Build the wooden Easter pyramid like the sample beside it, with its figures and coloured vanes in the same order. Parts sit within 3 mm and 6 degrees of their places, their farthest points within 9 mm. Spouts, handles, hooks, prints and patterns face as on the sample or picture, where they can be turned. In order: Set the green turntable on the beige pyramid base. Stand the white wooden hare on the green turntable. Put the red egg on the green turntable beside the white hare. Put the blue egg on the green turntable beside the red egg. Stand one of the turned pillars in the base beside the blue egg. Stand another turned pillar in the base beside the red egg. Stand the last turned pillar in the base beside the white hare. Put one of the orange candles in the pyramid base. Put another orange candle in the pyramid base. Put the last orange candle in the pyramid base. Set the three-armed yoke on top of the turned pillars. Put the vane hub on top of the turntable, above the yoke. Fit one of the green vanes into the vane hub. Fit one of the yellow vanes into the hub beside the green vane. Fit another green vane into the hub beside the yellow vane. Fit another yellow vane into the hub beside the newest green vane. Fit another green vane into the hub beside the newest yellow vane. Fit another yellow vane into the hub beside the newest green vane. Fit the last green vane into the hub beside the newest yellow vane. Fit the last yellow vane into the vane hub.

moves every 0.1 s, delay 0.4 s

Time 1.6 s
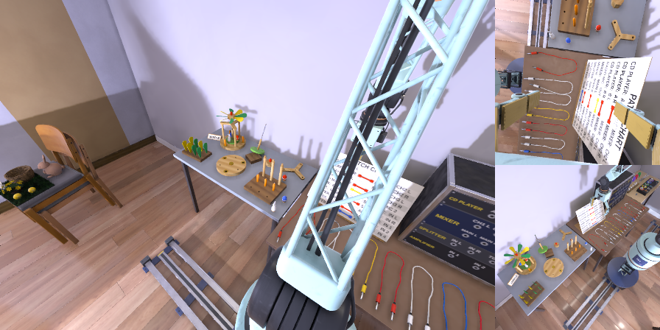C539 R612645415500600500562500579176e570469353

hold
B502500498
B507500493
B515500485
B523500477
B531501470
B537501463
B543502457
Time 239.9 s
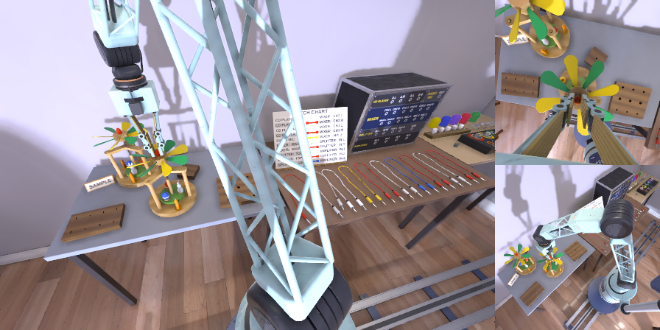C539 R408610403500600500595500530017e473459331

R500499500500476500500
R500499500500474500500
R500499500500473500500
R500500500500473500500
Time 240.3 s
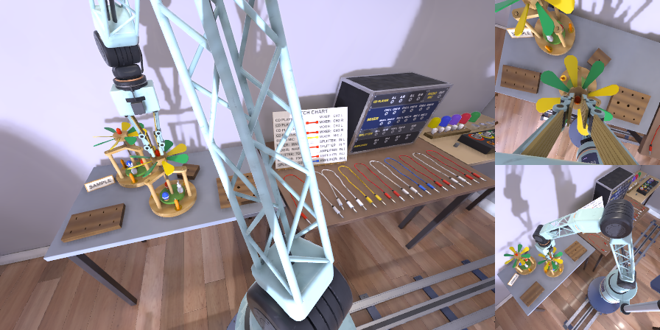C539 R408610403500600500589500546017e473459331

R501500500500474500500
R500500500500477500500
R500500500500481500500
R500500500500488500500
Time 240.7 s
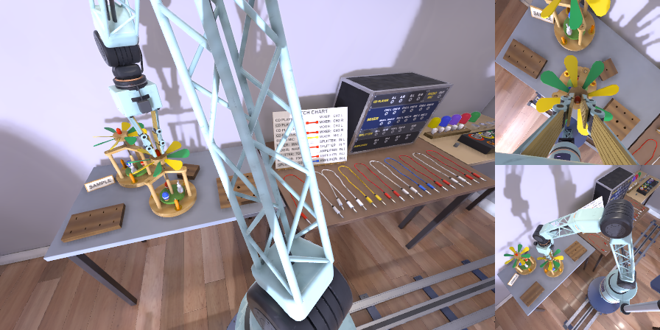C539 R408610403500600500565500576017e473459331

R500500500500494500500
R500501500
R500502500500499500500
R500504500
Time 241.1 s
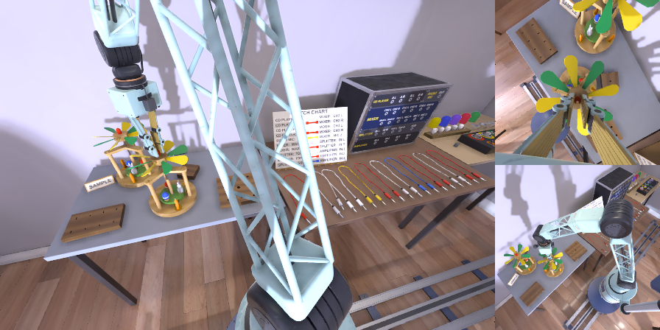C539 R408610403500600500538500593017e473459331

R500505500
R500506500
R500509500
R500509499
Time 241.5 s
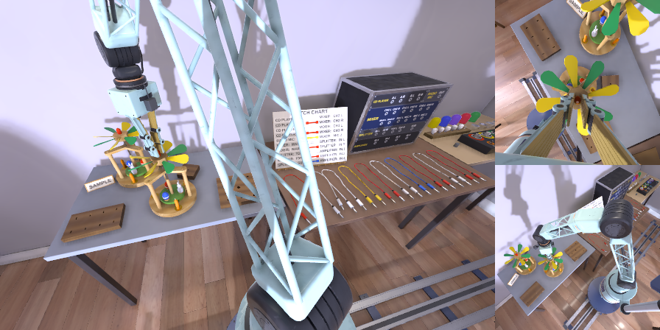C539 R408611403500600500534500594017e473459332

hold
R500507499
R500505500
R500504500500501500500
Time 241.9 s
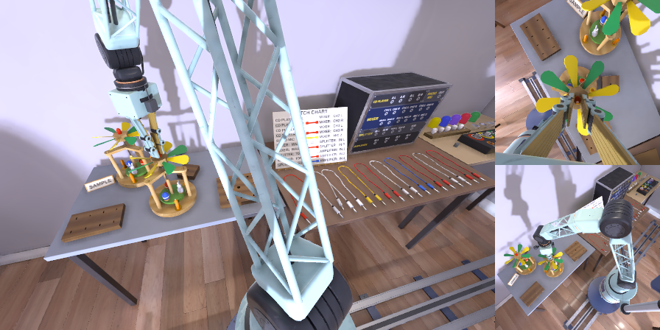C539 R408611404500600500534500594017e472459332

R500504500500503500500
R500504500500508500500
R500504500499512500500
R500504500499515500500
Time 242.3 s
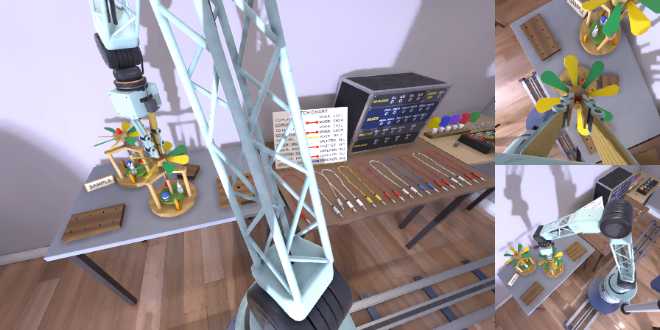C539 R408611403500600500535500594017e473459332

R500504500500517500500
R500504500500518500500
R500504500500518500500
R500504500500517500500
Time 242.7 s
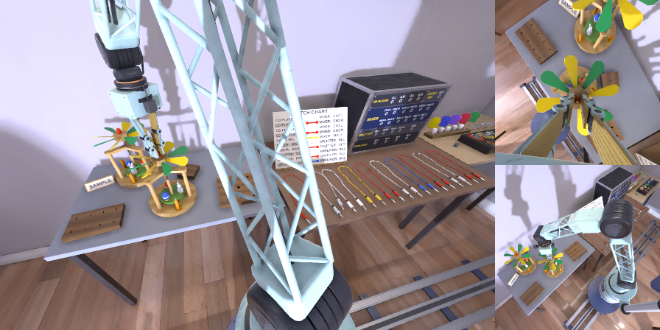C539 R408611403500600500548500588017e473459332

R500504500500515500500
R500504500500510500500
R500504500500506500500
hold
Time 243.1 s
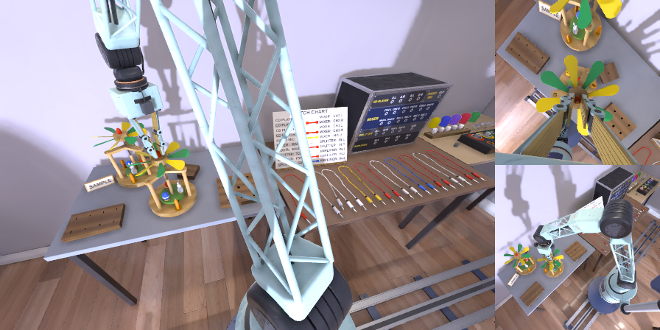C539 R408611403500600500569500573017e473459332

hold
hold
R499502500
R499501499
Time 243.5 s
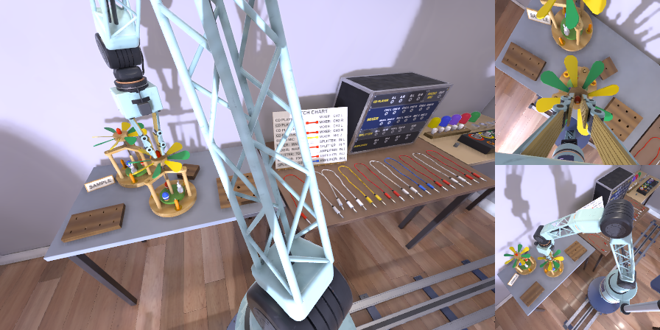C539 R408611403500600500575500566017e473459331

R498500499500500499500
R498500499501500498500
R498500500502500498500
R499500499502500498500
hold
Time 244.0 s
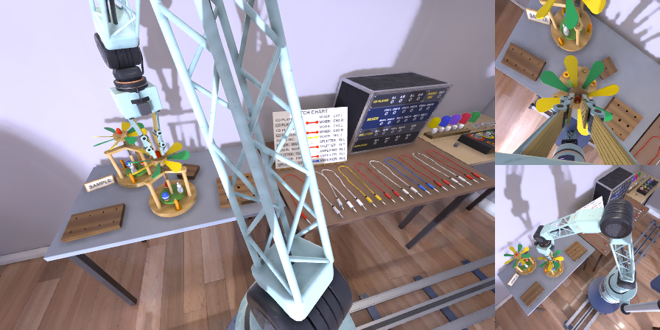C539 R408611403500600500576500566017e473459331

hold
hold
R501500501
R501500501500500499500
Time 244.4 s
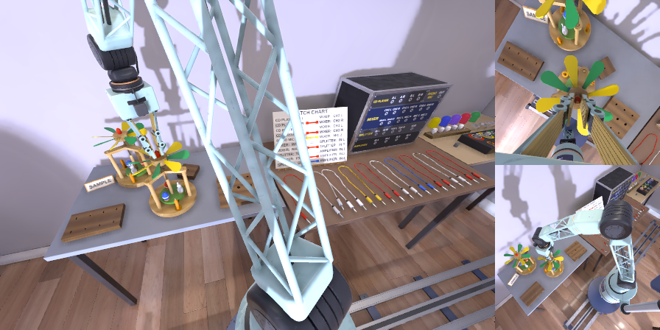C539 R407611403503600503575496565017e471459330

hold
hold
R501499500501499500500
R501499500501497500500
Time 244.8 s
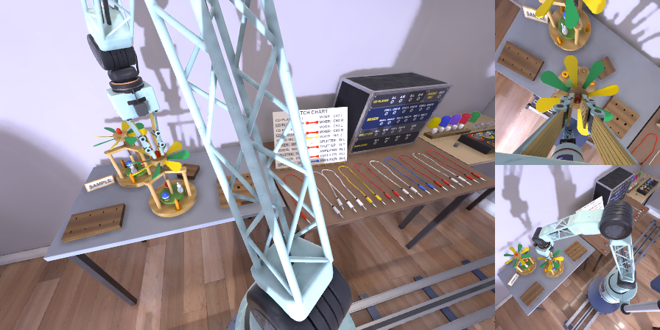C539 R408611403503600502576496565017e471459331

R500499500501493499500
R500499500500489499500
R500499500500484499500
R501499500501480500500
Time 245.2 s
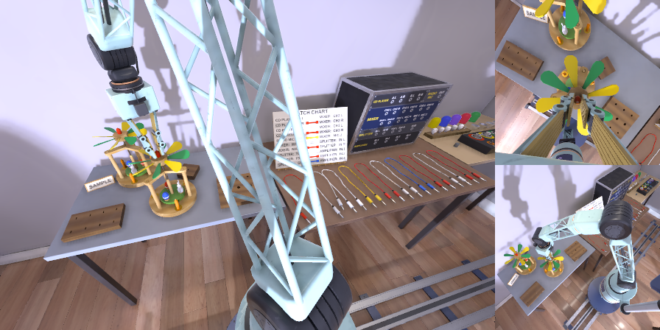C539 R408611403503600503574496567017e472459330

R500499500501477500500
R501499500501476500500
R501500500500477500500
R501500500500477500500
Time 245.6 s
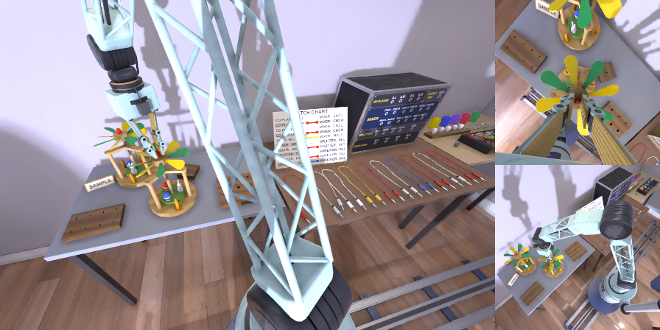C539 R408611403503600503558496581017e472459330

R500499500501477500500
R500499500501478500500
R500499500501482500500
R500500500501486500500
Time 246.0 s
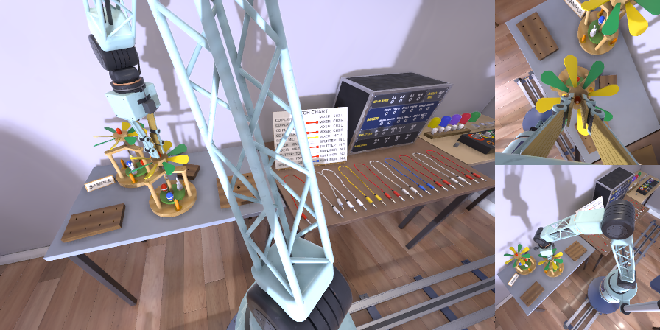C539 R408611403501600504527496596017e473458329

R500499500501491500500
R501499500500496500500
R500499500500499500500
hold
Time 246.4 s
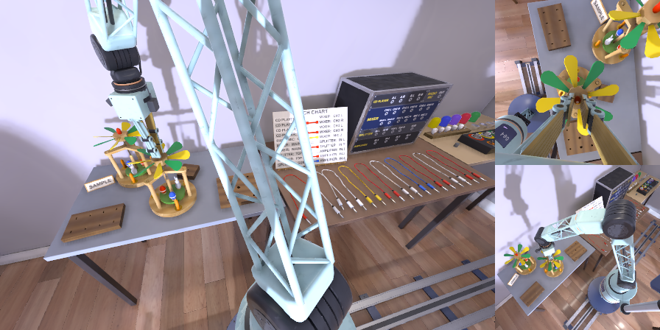C539 R408611403500600504502496600017e474458329

hold
hold
hold
R500500501498500500500
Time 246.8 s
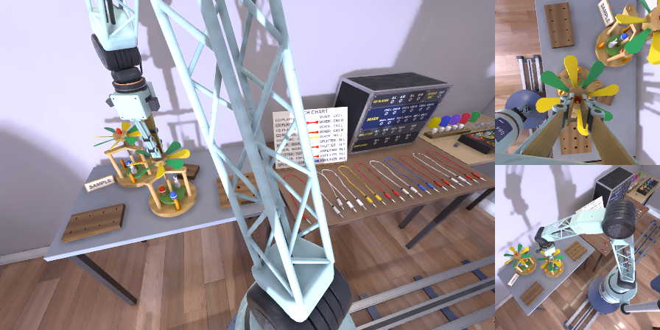C539 R408611403500600504496496600017e474458329

R500501502496500500500
R500502502
R501503500
R500503500500501500500
R500504500500502500500
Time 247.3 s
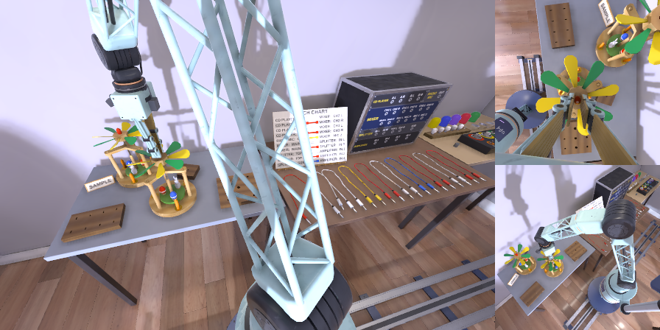C539 R408611403500600502496498600017e473458330

R500504500500506499500
R501504500500511500500
R500504500500517500500
R501504500500521500500
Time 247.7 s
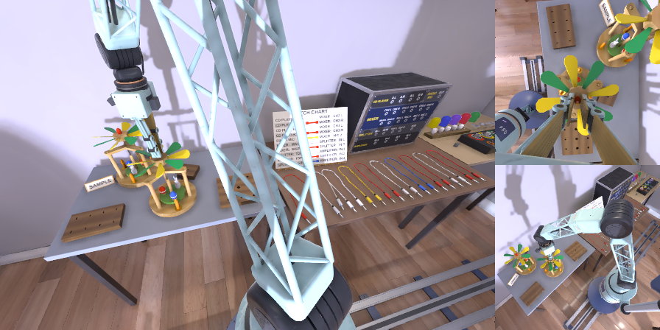C539 R408611403500600501497499600017e473459331

R500504499500522500500
R500504500499523500500
R500504500499523500500
R500504500499523500500
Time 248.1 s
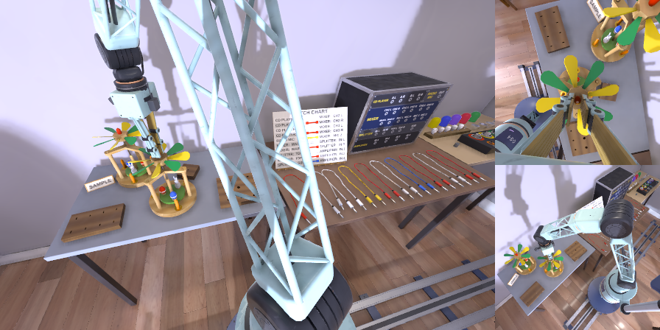C539 R408611403500600501519499598017e473459331

R500504500500523500500
R501504500500522499500
R501504500500519499500
R500504500500515500500
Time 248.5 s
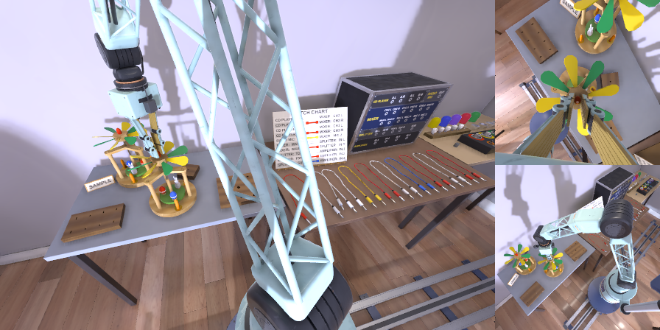C539 R408611403500600500545500589017e473459331

R500504500500509500500
R500504500500505500500
hold
hold
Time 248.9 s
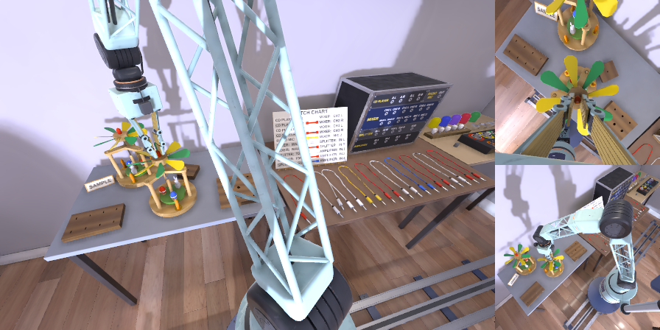C539 R408611403500600500571499571017e473459332

hold
R500503499
R499502499
hold
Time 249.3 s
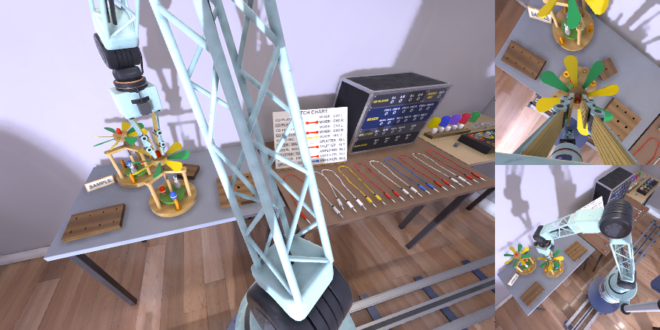C539 R408611403500600500574499568017e473459332

R500502500500500500510
R500502500500500500507
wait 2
R500499500500500500511
R500498500
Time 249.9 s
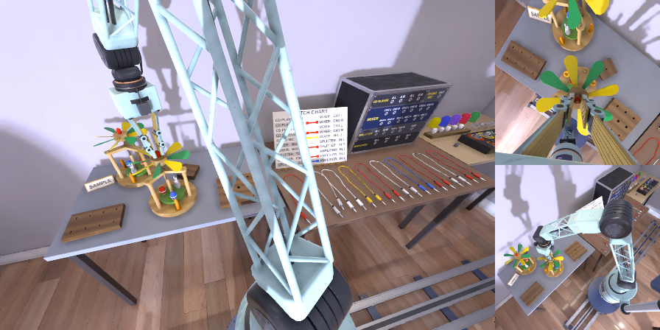C539 R408611403500600501574499568017e472459331

R500496500500500500526
R500492500
R500490500
R501493500
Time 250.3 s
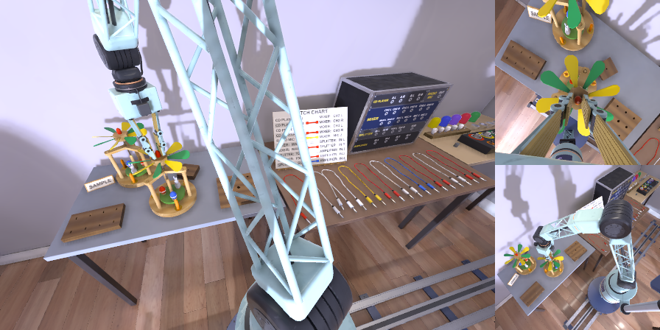C539 R408612403501600500574499568024e472459331

hold
hold
hold
hold
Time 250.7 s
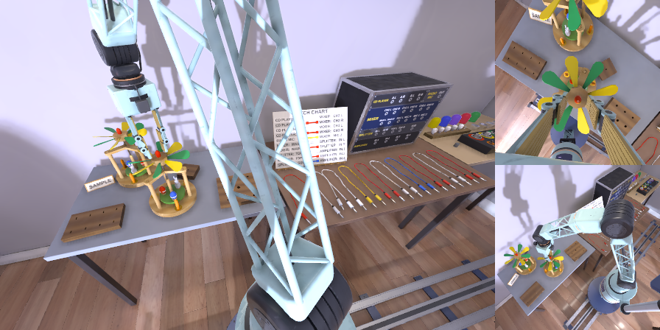C539 R408608403500600501574499568050e474458330

R500497500500500500514
R499492499500499500500
R497480498498496500500
R494469498496492501500
R486467498491483502500
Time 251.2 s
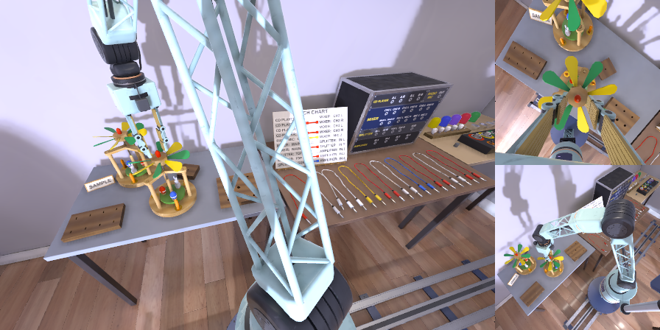C539 R408608403501600500574499568050e474458330

R478472497486474503500
R469484499482468503500
R465492500480465502500
R464502502481466502500
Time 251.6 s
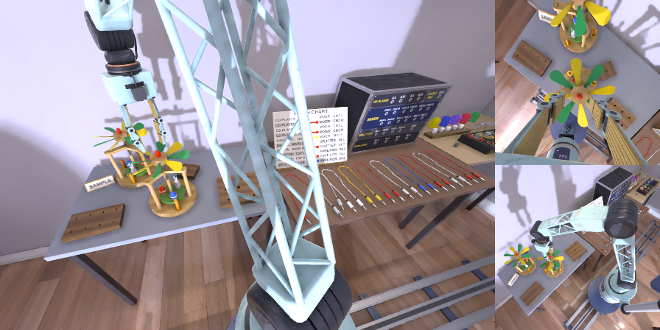C539 R405597402499600495564504577064e475457329

R466509502481468502500
R471513501482470502500
R475520503483471501500
R480524501483471501500
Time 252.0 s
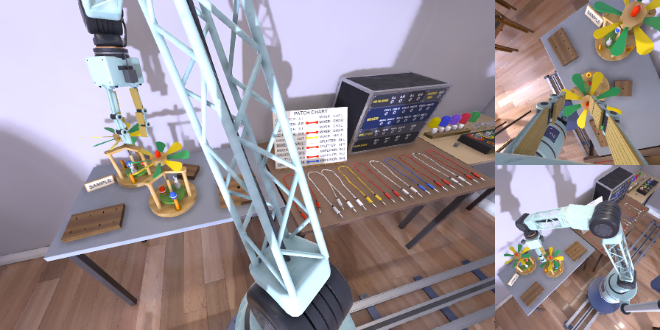C539 R392592402505596472522527594064e462468344

R487531500481469501500
R495536498481470500500
R503538493486478500500
R510535489492487500500
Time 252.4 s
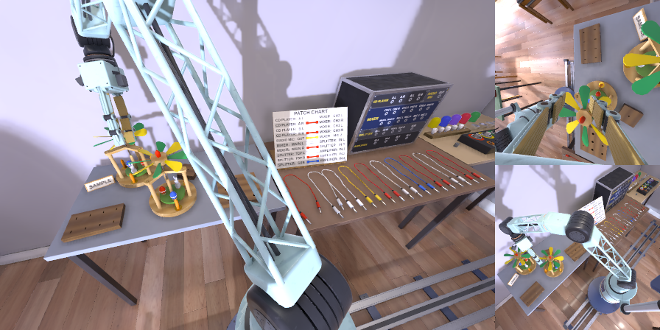C539 R381599403520587455482548586064e442487360

R512525488496494500500
R508516491
R504508494
R502504497
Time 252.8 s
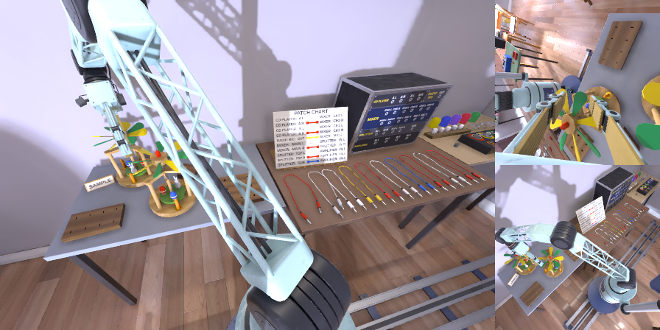C539 R382613400536577447457564564064e429504368

hold
hold
hold
hold
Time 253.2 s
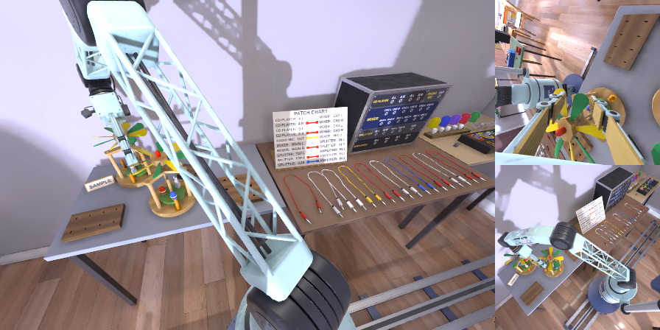C539 R384618397537576447456565562064e429503368

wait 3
R500498499
R500496498
R500494498
R500494498
R500495498
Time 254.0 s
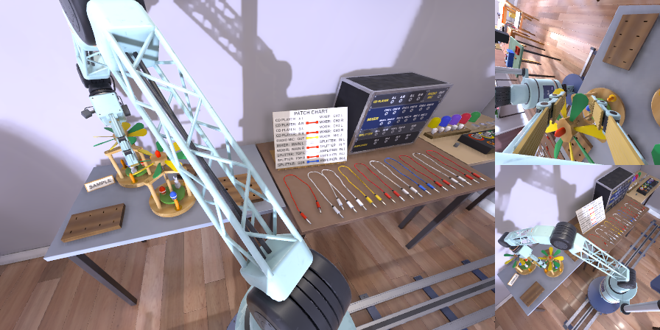C539 R384618397537576447456565563064e429503368

R499496498
R499497499
R500497499
hold
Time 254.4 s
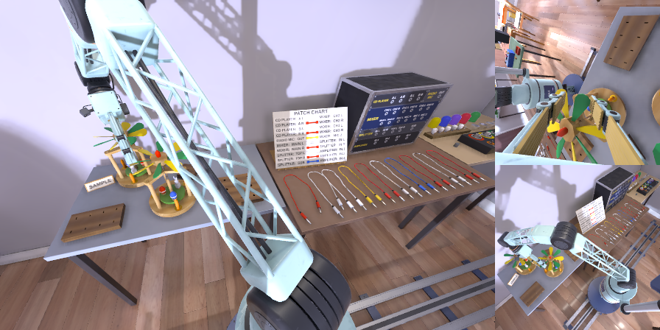C539 R384616397537576447456564563064e430501366

hold
hold
hold
R499501501
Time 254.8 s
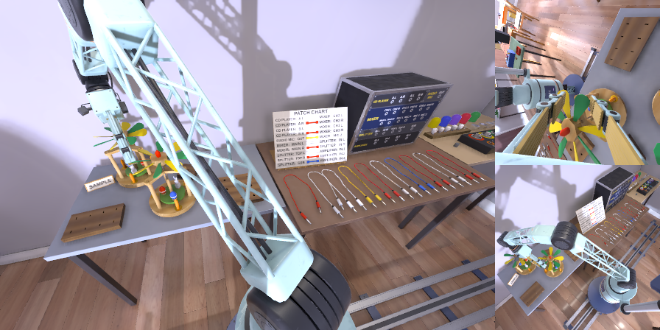C539 R384615396537576447456564563064e430501366

hold
R499501501
R499501501
R498502503
R498503503
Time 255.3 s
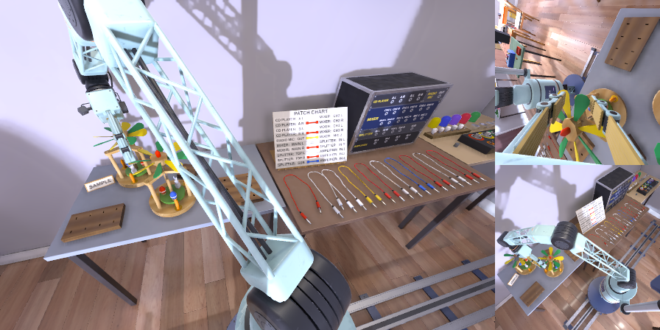C539 R384615396537576447456564563064e430501366

R498501503
R497497504
R494488508
R490479512501503501500
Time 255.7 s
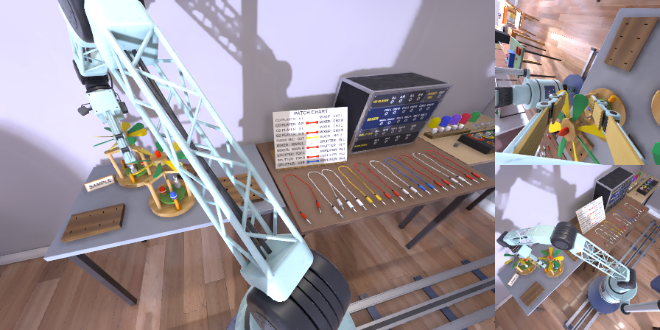C539 R383615397537576447456565562064e429503367

R487468519503513503500
R488462525504523506500
R498470536505531506500
R509486542504536505500
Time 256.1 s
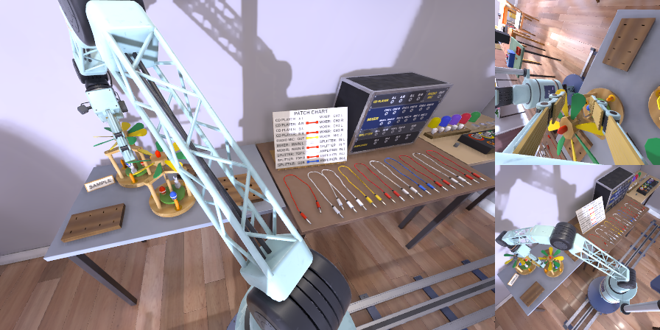C539 R381612400537577447456564563064e429504368

R520510539502538502500
R526527527501538499500
R520537508501529498500
R512536493501518498500
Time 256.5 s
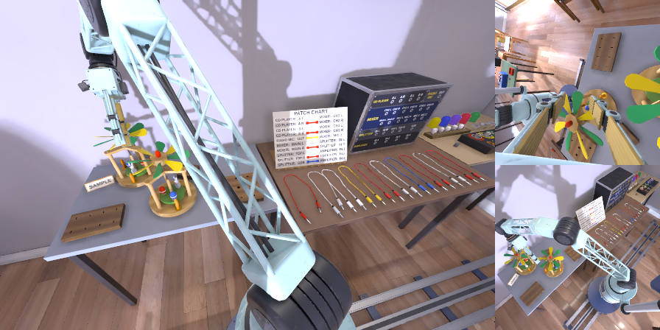C539 R378600411514582444477557579064e443497374

R503528487502508499500
R500520489502503499500
R498510493
hold
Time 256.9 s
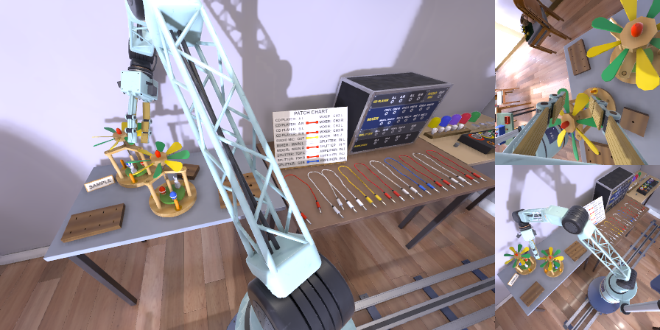C539 R386611419489582444515558580064e455492377

R500501499
hold
hold
hold
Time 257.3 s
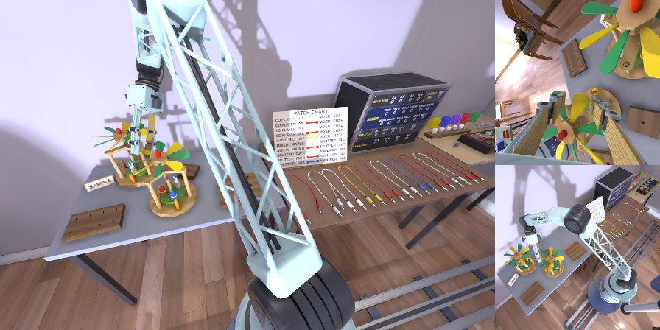C539 R386618415486582445520557580064e455491376

hold
hold
hold
R499498500
R498496499
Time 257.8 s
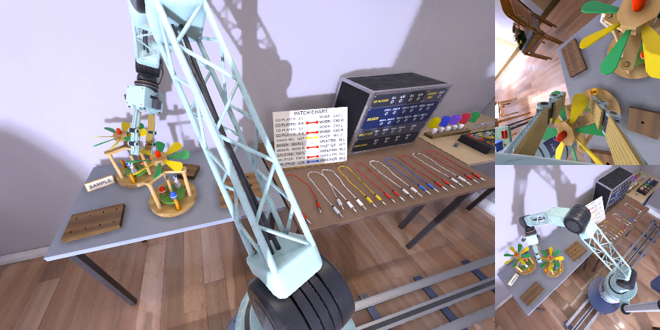C539 R386618415487583446519556581064e455491375

R498494498
R498495498
R498495499
R498496499
R499496499
R499497500
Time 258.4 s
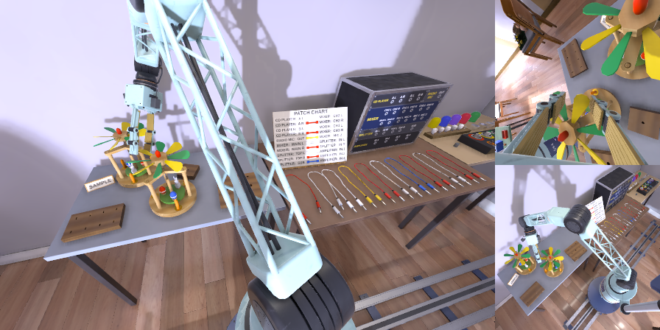C539 R386617415487583446519556581064e455490374

hold
hold
hold
R501501501
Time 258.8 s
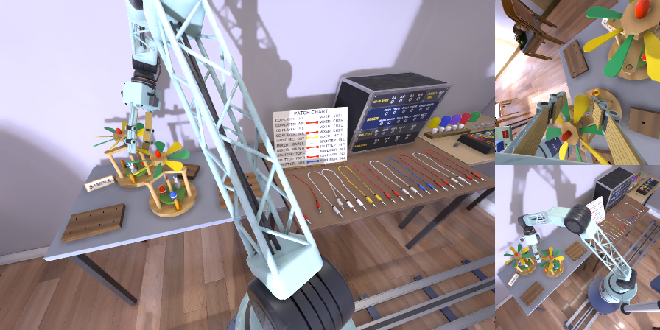C539 R385615414487583446519556581064e455490374

R501502502
hold
R500502503
R501502503
R501501504
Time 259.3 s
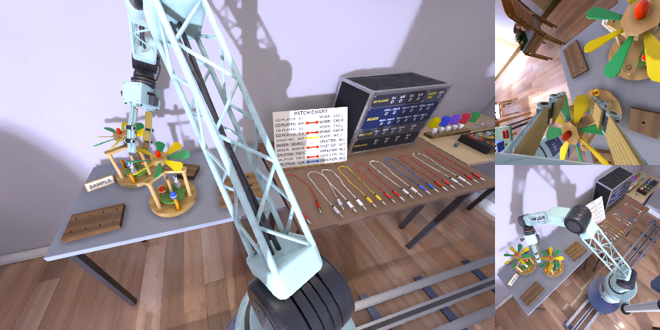C539 R385615415487583446519556581064e455490374

R501497504
R501490507
R504482508
R509469503499505501500
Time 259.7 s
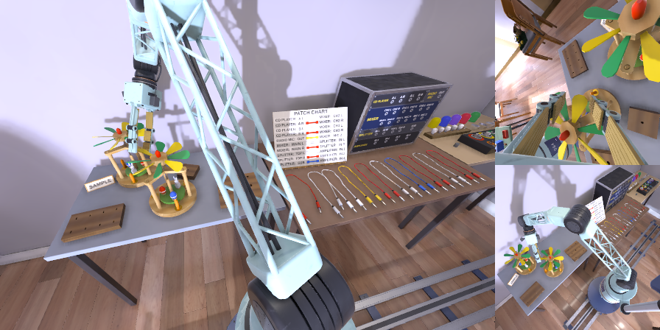C539 R386616416487583445519556580064e455491375

R516459496498511503500
R527456494497521505500
R536460498496530506500
R545468504496536506500
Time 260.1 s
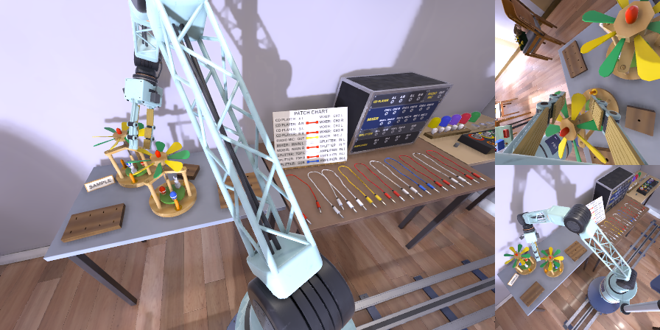C539 R386612418487583446519556581064e456491375

R550477509497538505500
R552489513498539503500
R552500515498539502500
R546514515498538501500
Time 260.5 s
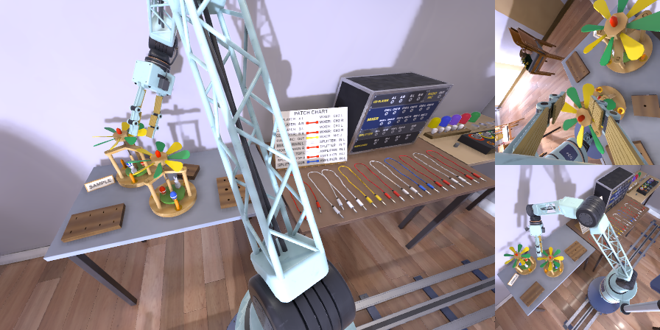C539 R398594417463579451541561568064e480471363

R538527514497538500500
R522539509497537499500
R507547503497534498500
R492548498498524496500
